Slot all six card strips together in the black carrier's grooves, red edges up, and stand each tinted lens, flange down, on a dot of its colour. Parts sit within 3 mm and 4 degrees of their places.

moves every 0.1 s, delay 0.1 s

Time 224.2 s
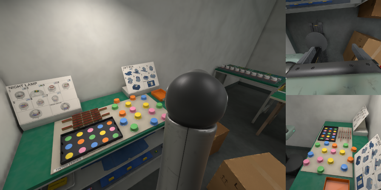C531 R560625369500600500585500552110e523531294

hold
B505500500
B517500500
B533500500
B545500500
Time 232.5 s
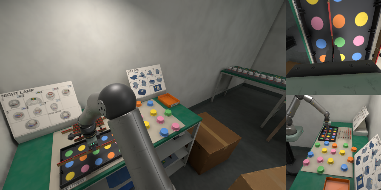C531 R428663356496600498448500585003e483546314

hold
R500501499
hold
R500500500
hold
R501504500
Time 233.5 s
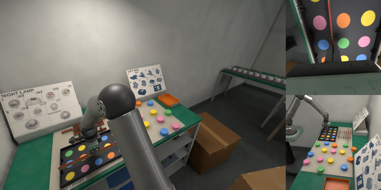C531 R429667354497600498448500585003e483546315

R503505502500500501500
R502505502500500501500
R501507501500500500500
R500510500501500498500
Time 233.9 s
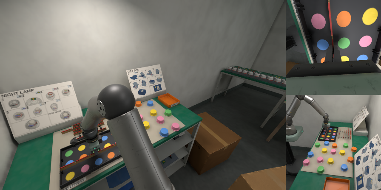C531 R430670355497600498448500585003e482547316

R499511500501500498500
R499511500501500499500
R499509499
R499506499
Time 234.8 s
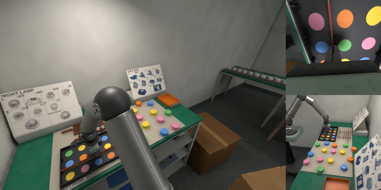C531 R430673355499600500448500586003e479549316

hold
R499500500500500500516
hold
hold
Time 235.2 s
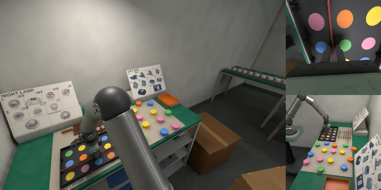C531 R429673355499600500448500586019e479549316

hold
R501498500
R501493500
R500485500501500500500
R497476504502500501500
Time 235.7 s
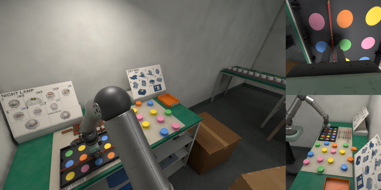C531 R430671355499600500448500586019e480547315

R493474511503500501500
R487484522503500502500
R481494531503500502505
R476499540504500502500
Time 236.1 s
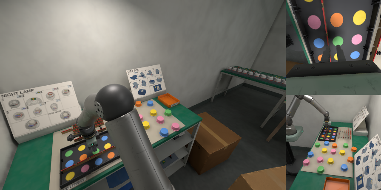C531 R426663360497600504448495585019e482546314

R473500544504500502500
R473501545503500502500
R473500545504500502500
R473500545504500502500
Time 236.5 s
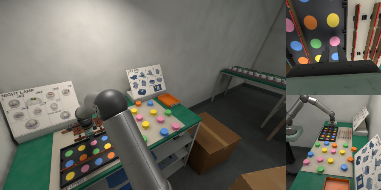C531 R415662379495599509448490585024e475556323

R473500545504500503500
R473501545504500503500
R473501544504500502500
R473502544504500502500
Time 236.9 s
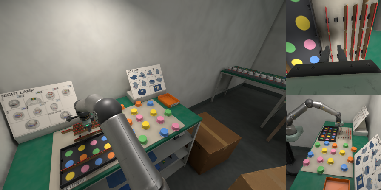C531 R401662401491599515449483584024e466575335

R475505540504500503500
R479511533503500502500
R483514526503500502500
R489512517
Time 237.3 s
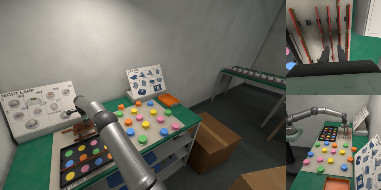C531 R392666417489598519449478583024e459599341

R495506509
R498503504
hold
hold
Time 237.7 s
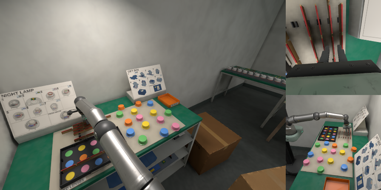C531 R389669421488597520450476583024e458607342

R500504500
R500508500499500499500
R500510500
R499510500
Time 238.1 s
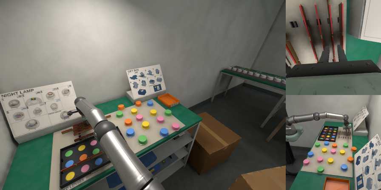C531 R389671421488597519450477583024e457611343

R500505500
R500503500
hold
hold
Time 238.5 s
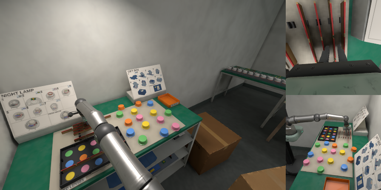C531 R389673421488597519450477583024e457611343

R500500500500500500477
hold
hold
hold
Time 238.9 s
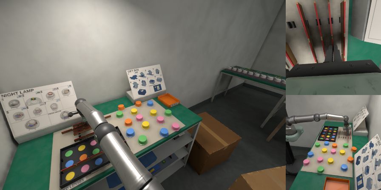C531 R389673421488597519450477583002e457611343

hold
hold
R500495500
R500488500
R500476499
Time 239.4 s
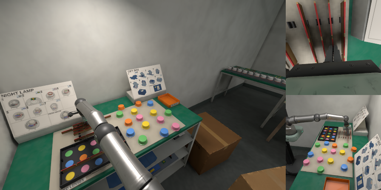C531 R390672421489598519449478583002e457611342

R501471498
R505475491499500500500
R510481483497500499500
R516488473496500499500
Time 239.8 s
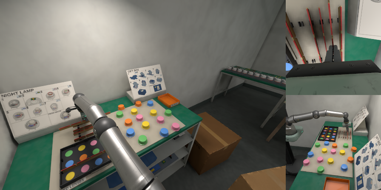C531 R391661418489598519450478584002e458601341

R520497466495500498500
R524499459495500498500
R525501456494499497500
R527500455494500497500
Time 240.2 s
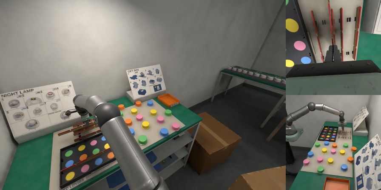C531 R401659400491599511449486585002e468572334

R527501455494500498500
R526501455494500498500
R525501457494500497500
R521503463494499497500
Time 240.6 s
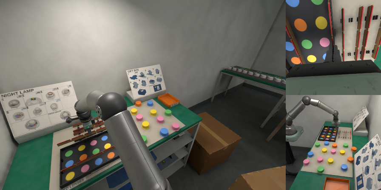C531 R412659383494600504449493586002e475560328

R517505470495499498500e507487489
R512505480497500499500e503491491
R507504487
R503502494
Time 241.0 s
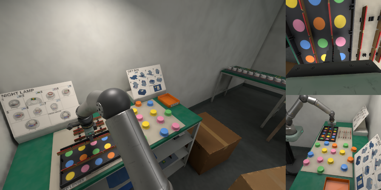C531 R419661371496600499448499585002e479553322

R501501498
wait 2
R500506500
R500512501
R501513501
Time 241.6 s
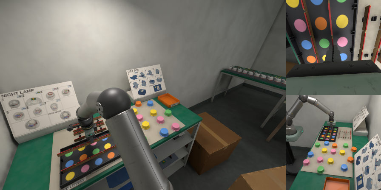C531 R419663370496600498448500585002e478554322

R502510501
R503506501
R503505502499500500500
R502506502499500500500
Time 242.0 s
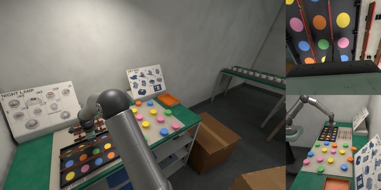C531 R420666370497600499448499585002e477555323

R501508501500500499500
R500510500501500498500
R499511500501500498500
R499511499501500499500
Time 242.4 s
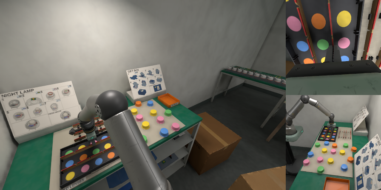C531 R420670371500600499448500586002e475557324

R499509499
R499506500
hold
hold
